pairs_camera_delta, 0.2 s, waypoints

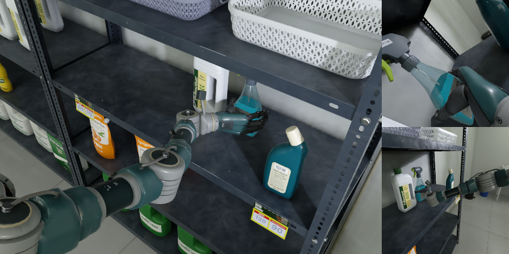R 190 -64 1158, 58 -44 68, 81 39 -44, 96, tips 15 -16 122, 21 106 124, 4 103 126, -12 102 121, -28 103 103. Camera 806, 0 -75 -66

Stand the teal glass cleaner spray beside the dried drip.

position x=-1 y=-1 z=+1 rotation rx=+0.0 ry=-0.1 rz=-0.1 thumb thumb_x=+0 thumb_y=+2 thumb_z=+1 index index_x=+0 index_y=+2 index_z=+0 middle middle_x=+0 middle_y=-5 middle_z=+0 ring ring_x=+0 ring_y=-5 ring_z=+0 little little_x=+0 little_y=+0 little_z=+0
